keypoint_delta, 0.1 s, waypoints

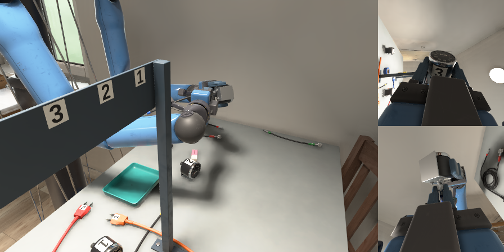R 64 282 732, 25 -1 97, 0 100 1, 15. L 109 286 738, 34 -34 -87, -12 -94 32, 56. Base. Camera 558, 1 48 88, 100 -2 0

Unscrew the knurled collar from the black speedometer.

R485422539523683442534637411 L500498501501510496498492503 B500500500
